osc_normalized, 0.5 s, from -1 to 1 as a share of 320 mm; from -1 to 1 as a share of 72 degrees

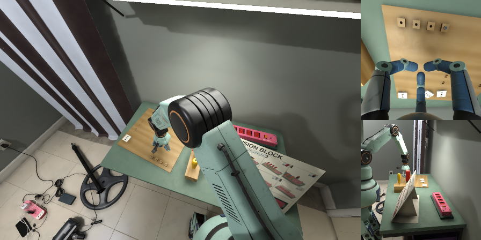R 348 429 81, 1 0 -100, 56 83 1, 15, tips 0 -15 133, 13 8 133, -13 8 133. Base. Camera 40 232 803, 58 17 -79, 29 -96 0

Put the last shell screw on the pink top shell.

[-0.188, 0.183, -0.061, -0.003, -0.001, 0.117, 0.79, 0.000, 0.000, 0.000, 0.000, 0.000, 0.000, 0.000, 0.000, 0.000, 0.000, 0.000, 0.000]
